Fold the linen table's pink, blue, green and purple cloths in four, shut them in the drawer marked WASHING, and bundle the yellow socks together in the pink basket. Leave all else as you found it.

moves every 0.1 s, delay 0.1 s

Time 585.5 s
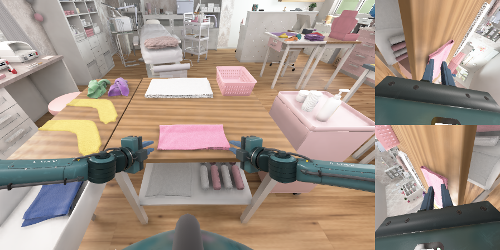C539 R543606350465550579501585447018e625552274 L464606348534550580500415553018e381553277 E500540

R505486488 L495486488
R505485489 L495485489
R504485490 L496485490
R503488493 L497487493
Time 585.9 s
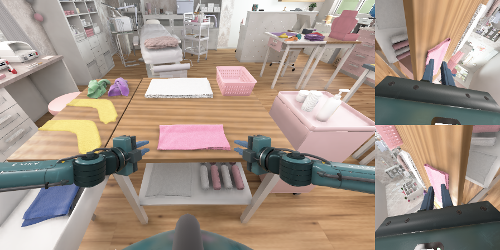C539 R545600345465550579501585447018e628549269 L462600343534550580500415553018e377549272 E500540

R502491496 L498492496
R501496498 L499496498
hold
R500500500
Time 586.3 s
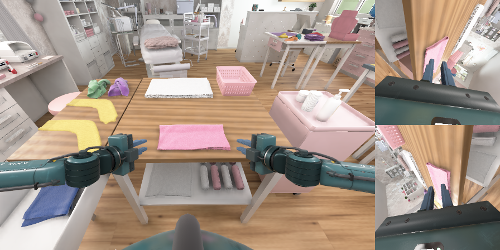C539 R546597343465550579501585447018e629548267 L462597342534550580500415553018e376548271 E500540

hold
L501500501500500501540
L504499503498502503540
R500500500 L507497506496504507540
L512496509495505510540
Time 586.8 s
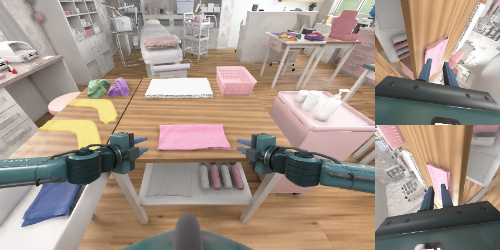C539 R546597343465550579501585447018e629548267 L463597343533554578505417555038e378546274 E500540

L515496511493506513540
L515497512492507514540e521476530
Re500500500 L515497512492507514540e523473529
L515497511493507514540
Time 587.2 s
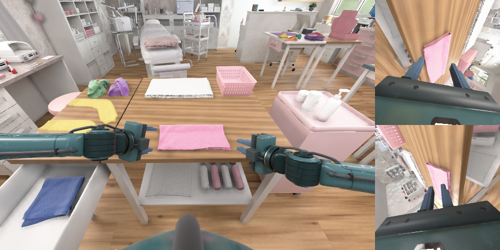C539 R545598343465550579501585447018e629548267 L469596349528567568526426562074e386537286 E500540

L516498511493507515537
L515498511492507515500
L515499510492507514500
L515499510492507514500
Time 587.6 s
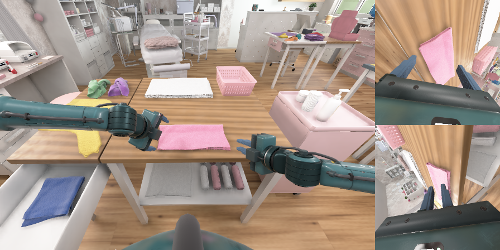C539 R545597343465550579501585447018e629548267 L475595353519580558548442566110e398528296 E500540

L515499510493507514500
L515499510493507514500
L515500510492507514500
L516500510492508512500
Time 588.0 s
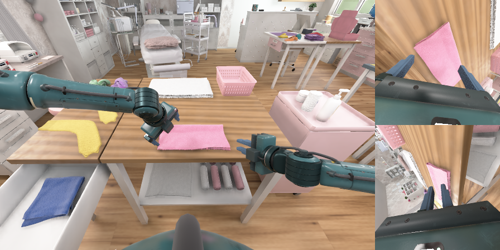C539 R545597343465550579501585447018e629548267 L482594358506588546565461566110e413523304 E500540

L515500509493510510500
L514502509493513507500
L515504509493515505500
L515506509493515503500e520506507
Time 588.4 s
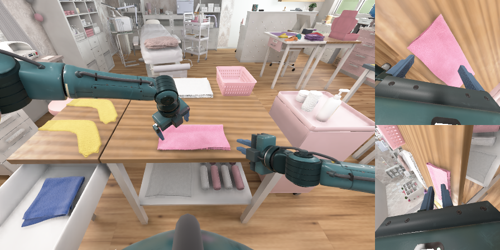C539 R545597343465550579501585447018e629548267 L488595362502594535579477556110e423524308 E500540

L515507509492515503500
L514508509492515503500
L514510509492516503500
L514512509493516503500
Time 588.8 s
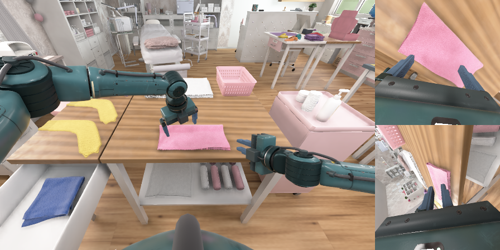C539 R546598343465550579501585447018e629548267 L494599366504597522591487539110e433529311 E500540

L514513508493515503500
L514515508493515503500
L514516509493515503500
L515517508492516503500
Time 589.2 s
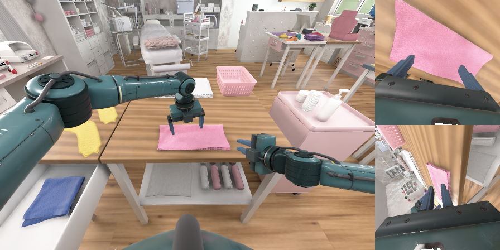C539 R546598343465550579501585447018e629548267 L500605370503599510598495519110e446537312 E500540

L514516508493515503500
L511514506495512502500
L507510504496508502500
L503505502498504501500
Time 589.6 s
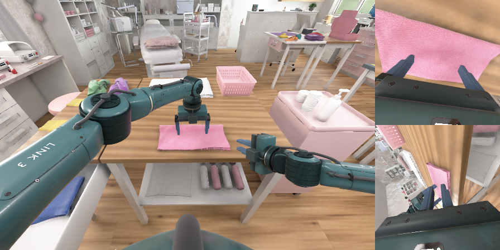C539 R545598343465550579501585447018e629548267 L505610372500600500600500502110e465545309 E500540

hold
hold
hold
hold
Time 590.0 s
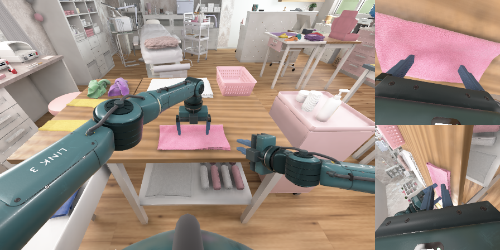C539 R545598343465550579501585447018e629548267 L505611372500600499600500500110e467546308 E500540

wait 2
L500501501
L500502501
L501504500
L500504500
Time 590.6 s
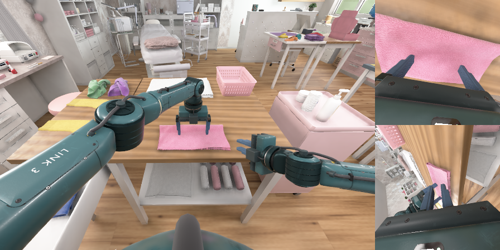C539 R545598343465550579501585447018e629548267 L505611372500600500600500501110e468546308 E500540

L500503500
L500503500
L500504500
L500504500
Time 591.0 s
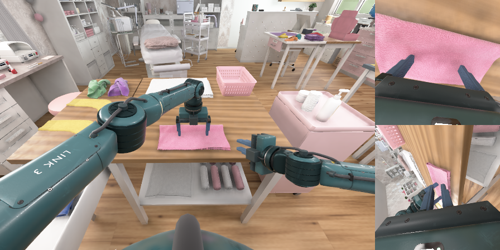C539 R546598343465550579501585447018e629548267 L505613372500600500600500500110e469547308 E500540

L500503500
L500503500
L500503500
L500504500
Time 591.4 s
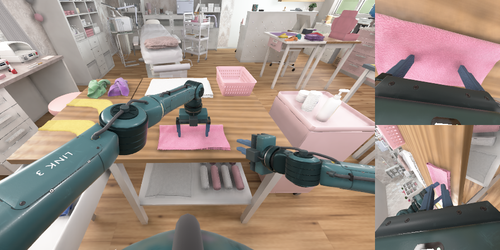C539 R545598343465550579501585447018e629548267 L505614372500600500600500501110e470548307 E500540

L500504500
L500504500
L500504500501500500500
L500504500
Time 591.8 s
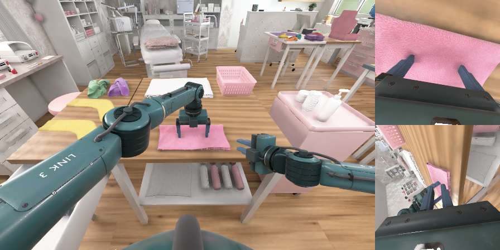C539 R545598343465550579501585447018e629548267 L505615372500600500600500500110e470549307 E500540

L500500500
hold
hold
hold
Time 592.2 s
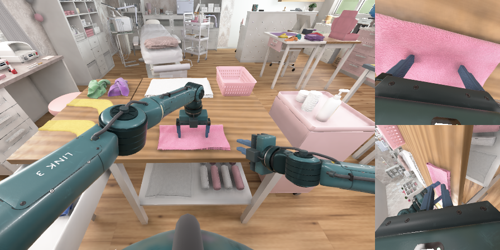C539 R545598343465550579501585447018e629548267 L505615372499600501600501500110e469549307 E500540

hold
hold
L500501501499497500500
L499501502499494500500
L499501502500491500500
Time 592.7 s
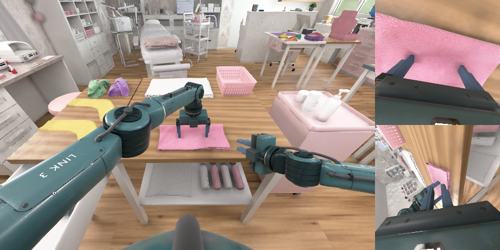C539 R545598343465550579501585447018e629548267 L505615373500600500600500504110e473549306 E500540

L499501502500493500500
hold
L500501500500499500500
hold
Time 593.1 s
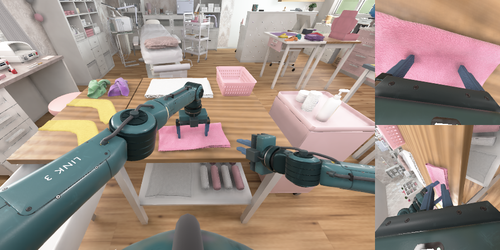C539 R545598343465550579501585447018e629548267 L505615373499600500599501511110e474550305 E500540

hold
L499501500500497499500e495501503
L498501500500493499500e490500505
L497501501500490500500e486498505
L496501500500488500500
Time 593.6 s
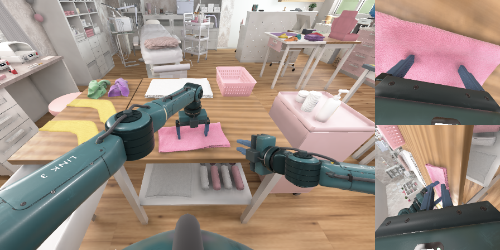C539 R546599344465550579501585447018e629549267 L504617373500600500599500517110e471550307 E500540

L495501500499487500500
L496500500499486499500
L497501500499486500500
L496501500500487500500
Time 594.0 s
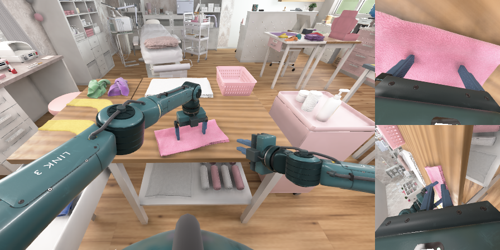C539 R545597343465550579501585447018e629548267 L503615373500600500593500536110e467549308 E500540

L497501500500487500500
L496501500500487499500
L497501500499487499500
L497501500499487500500
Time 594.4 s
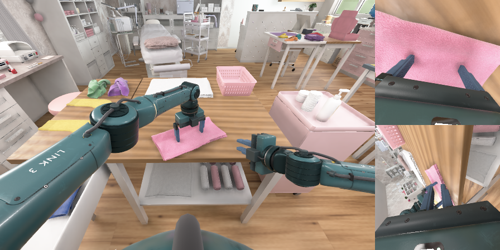C539 R545597343465550579501585447018e629548267 L501615373500600500585500552110e463548309 E500540

L498501500500487500500
L498501500500487500500
L497501500500487500500
L498501500500487500500
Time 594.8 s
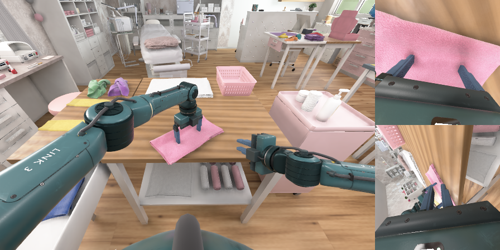C539 R546597343465550579501585447018e629548267 L500615373500600500574500568110e461548310 E500540

L498500500500487500500
L498501500499486500500e499497500
L498501500499486500500
L498500500500487500500
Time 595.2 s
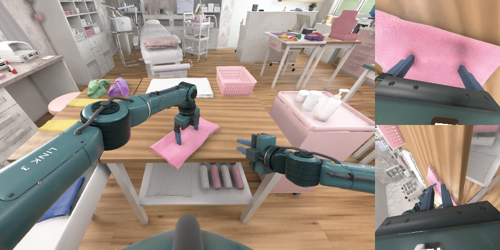C539 R545597343465550579501585447018e629548267 L499615373500600500559500581110e460547310 E500540

L498501500500487500500
L498501500500487500500
L499501499499487500500
L499500499499487500500
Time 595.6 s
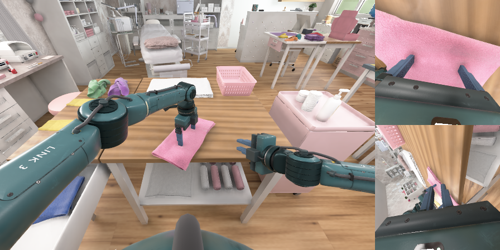C539 R545597343465550579501585447018e629548267 L498615373501600500542500591110e458547311 E500540

L499501499500487500500
L498501500500487500500
L498500500500487500500
L499501500499487501500
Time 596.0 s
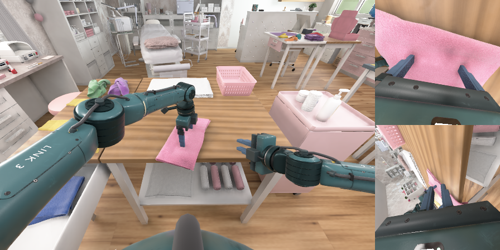C539 R545597343465550579501585447018e629548267 L498615372501600500524500597110e456547311 E500540

L499501499499487501500
L499501499500487500500
L498500500500490500500
L500500500499493500500
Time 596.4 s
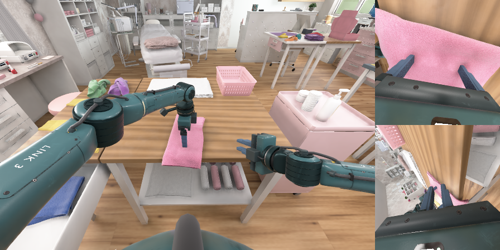C539 R545597343465550579501585447018e629548267 L497615372501600500506500600110e455546311 E500540

L501501500499496500500
hold
hold
hold
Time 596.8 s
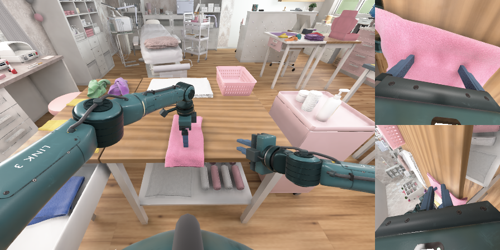C539 R546597343465550579501585447018e629548267 L497615372501600500501500600110e456547311 E500540

R492499504500502499537 L499493499
R484498508500503498500 L498486498501500500500e489485503
R476497512500504498500 L496480497503500500500e480481504
R473497514500505497500 L494477497505500500500e474479503
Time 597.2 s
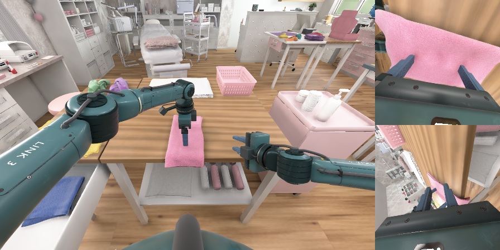C539 R540597346469551581500585447039e624550275 L496611371500600502501498600110e451542312 E500540

R473498515500505498500 L493479496510501499500
R477499514500504498500 L492484495514501498500
R480499513 L492487494516501498500
R481498513500502499500 L493487495516501498500
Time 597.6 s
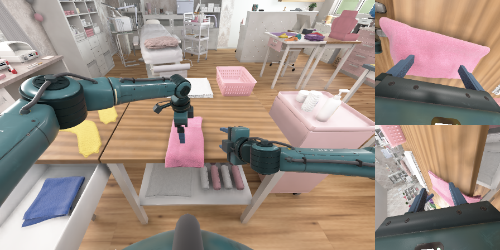C539 R529596352475551582500585447055e614553288 L493604369502598521502479598110e435533311 E500540

R483499513500502499500 L493489495516501497500
R483499512500502499500 L491491495516500497500
R485499511500502499500 L490492494516500498500
R486499510500502499500 L491492494516501498500
